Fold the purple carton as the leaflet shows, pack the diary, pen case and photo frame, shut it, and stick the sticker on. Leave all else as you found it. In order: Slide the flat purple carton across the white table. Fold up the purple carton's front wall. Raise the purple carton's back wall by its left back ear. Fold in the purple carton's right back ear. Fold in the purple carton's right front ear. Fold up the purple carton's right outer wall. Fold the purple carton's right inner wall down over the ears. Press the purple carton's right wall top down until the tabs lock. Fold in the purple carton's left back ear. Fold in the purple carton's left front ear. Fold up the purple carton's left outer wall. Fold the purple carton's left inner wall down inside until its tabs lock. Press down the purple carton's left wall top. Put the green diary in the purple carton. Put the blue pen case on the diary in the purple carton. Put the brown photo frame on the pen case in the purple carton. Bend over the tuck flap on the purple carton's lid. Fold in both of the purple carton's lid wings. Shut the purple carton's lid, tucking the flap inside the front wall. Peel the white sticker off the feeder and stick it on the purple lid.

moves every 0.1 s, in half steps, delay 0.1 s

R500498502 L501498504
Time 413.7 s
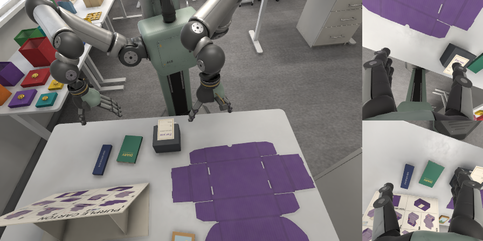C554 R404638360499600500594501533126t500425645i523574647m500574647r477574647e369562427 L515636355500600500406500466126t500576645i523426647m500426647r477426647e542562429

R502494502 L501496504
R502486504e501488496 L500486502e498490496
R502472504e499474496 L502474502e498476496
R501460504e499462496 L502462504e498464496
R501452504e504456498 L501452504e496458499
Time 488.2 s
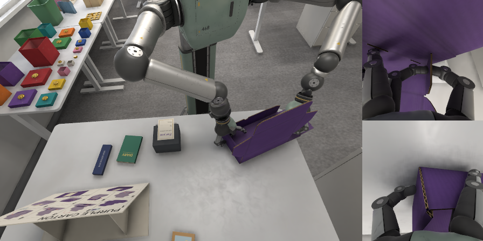C554 R535689350520597489579490560022t500479628i523594636m500518629r477585642e460578358 L603686357470582451586501450000t500521626i523409639m500504625r477412641e661592448

Ri500503498r500507496
Rt500503499m500498499
Rt500504499i500501499m500496498r500499500
R503504497503502499500t500509497m500490495r500499500
R499502497506502496500t500514494i500499501m500482490r500498501
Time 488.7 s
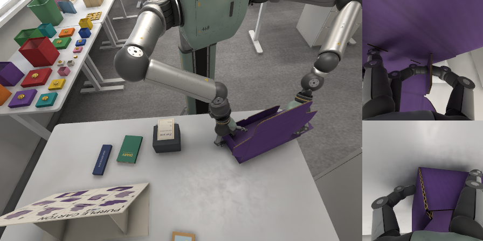C554 R536689350521597489579490560022t500478628i523595635m500518629r477591638e459578358 L603686357470582451586501450000t500521626i523409639m500504625r477412641e661592448

R495502496506502494500t500517491i500497502m500479487r500494504
R493500495507502492500i500496503m500482488r500493504
R494498498506502494500t500517492i500495504m500482489r500493504
Rt500514494i500494504m500484491r500494503
Rt500512495i500495504m500486492r500494503
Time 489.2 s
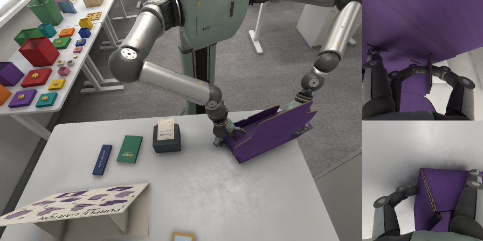C554 R534689349525596492579484559013t500482628i523594636m500513628r477584642e454579358 L603686357470582451586501450000t500521626i523409639m500504625r477412641e661592448

Rt500509495m500489493
Rt500506497i500496502m500494496r500496502
Rt500511494i500498501m500487491r500500499
Rt500515491i500497502m500481486r500501500
Ri500494504m500480485r500501500
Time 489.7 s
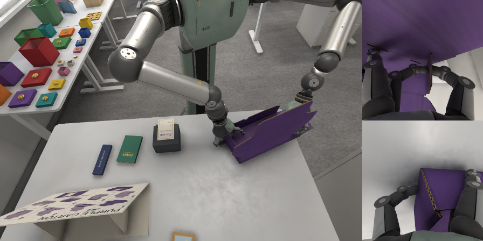C554 R534689349525596492579484559012t500483628i523591639m500513629r477578645e454579358 L603686357470582451586501450000t500521626i523409639m500504625r477412641e661592448

Rt500516491m500478485r500499501
Rt500517491i500495503
hold
Ri500495503
Ri500494504m500479484 Lt500487495i500499500
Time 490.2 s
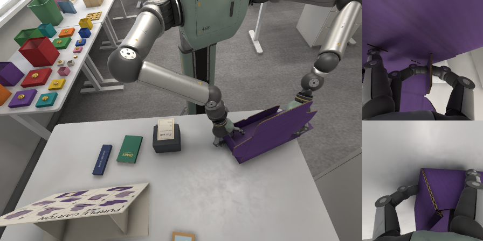C554 R534689349525596492579484559010t500484629i523590639m500512629r477578645e454579358 L603686357470582451586501450000t500521626i523409639m500504625r477412641e661592448

R500500500501500504500 Lt500494498i500501500m500509495
R500500500496500511500 Lt500501500i500501500m500501500
R502502501490498516500i500495503 L499522508i500498499m500500501
R502502501488498517500 L499512508t500501500i500501501m500499500
R500500500491500514500 L499502510t500501500
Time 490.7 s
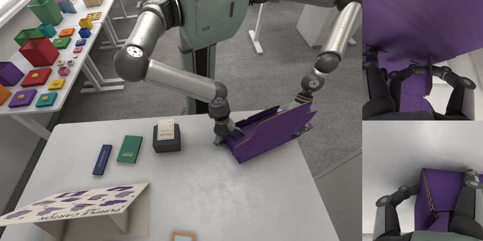C554 R534689349516598486580496560008t500486629i523589640m500511628r477578645e462577357 L603687357470583452586502450001t500522626i523406637m500504626r477412641e661592448

R500500500i500495503 L497494509t500502500m500498500
Rt500517490m500478485 L500478511t500505501i500499500m500493501r500498499
R497500501499500502500 L505460515t500508502i500496497m500485503r500494495
L508446518t500510503i500493494m500478504r500491493
L508444520i500493494m500481504r500489492
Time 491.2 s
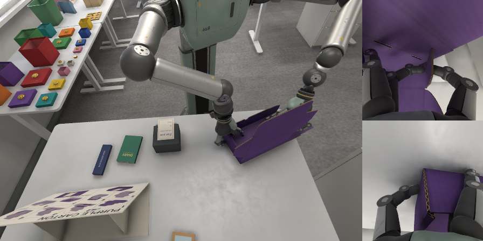C554 R534689349513598485579499561006t500487630i523589640m500511629r477578645e464577357 L604681359471583452586500449016t500528627i523406636m500494627r477409639e662590451

L505450517500498500500t500504502i500493494m500487502r500491493e505470515
L498458512504492501500t500501501i500493494r500494495e503474503
L488472504508482503500t500499501i500494494
L475486498514474503500t500497500i500498498r500498498
L469490491516468504500i500497497
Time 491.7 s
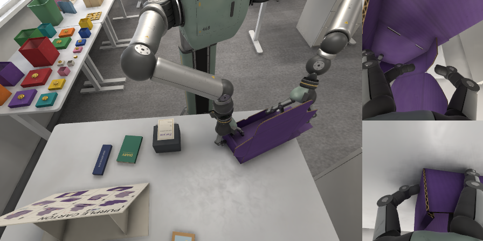C554 R534689349512598485579500561006t500487630i523589640m500511629r477578645e464577357 L603670362476585453591504460037t500532629i523402633m500478630r477398630e663583452

L467492490515466505500t500496499i500495496
L467494492517466506500i500493494
L469494491517466506500t500496500i500496496
L469494491515466505500i500497497
L469494491515466505500t500497500i500499499
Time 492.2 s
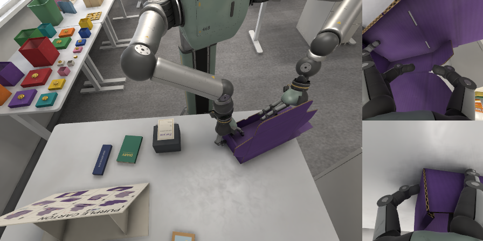C554 R534689349512598485579500561006t500487630i523589640m500511629r477578645e464577357 L595669359485590460599513492032t500528629i523398630m500477630r477398629e656581438

L469494493515466505500t500497500e461486443
L469492491515466505500
L469492491515468505500
L469494491517468506500
L469494491517466506500
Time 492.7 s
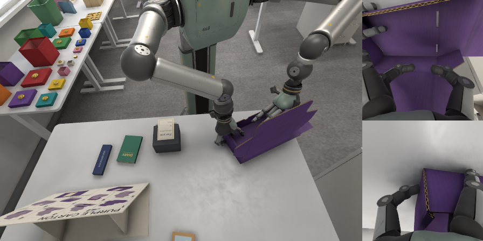C554 R534689349512598485579500561006t500487630i523589640m500511629r477578645e464577357 L588667357490594468596517521030t500525629i523397629m500477630r477398629e649579428

L469494493515466505500
L464494489516472504500
L459496483516478504500
L441498468515492501500
L421502455515508501500e403492433
